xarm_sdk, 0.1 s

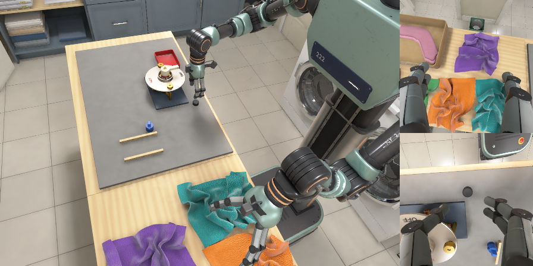R 370 -403 102, 0 0 -100, 11 99 0, 62, tips 0 -40 146, 12 39 146, -12 39 147. L 603 238 279, 58 0 -81, 0 -100 0, 126, tips 0 75 145, 12 -74 147, -12 -74 147. Base. Camera 810 391 933, -33 -53 -78, -89 44 7
right.set_servo_cartesian([370.3, -402.8, 102.0, -179.8, -0.1, 173.6])
right.set_gripper_position(420)
right.move_thumb(0.0, -40.2, 145.8)
right.move_index(11.5, 39.2, 146.4)
right.move_middle(-11.5, 39.2, 147.0)
left.set_servo_cartesian([602.5, 238.1, 279.5, -179.9, -35.4, 0.0])
left.set_gripper_position(850)
left.move_thumb(0.0, 75.1, 145.4)
left.move_index(11.5, -74.1, 146.5)
left.move_middle(-11.5, -74.1, 146.5)
base.move(0.0, 0.0, 0.0)

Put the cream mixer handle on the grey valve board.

right.set_servo_cartesian([399.1, -416.6, 139.2, -179.9, -0.2, 173.6])
right.set_gripper_position(425)
right.move_thumb(0.0, -40.5, 145.8)
right.move_index(11.5, 39.6, 146.4)
right.move_middle(-11.5, 39.6, 147.0)
left.set_servo_cartesian([602.9, 238.3, 279.1, -179.8, -35.4, -0.1])
base.move(0.1, 0.1, 0.0)
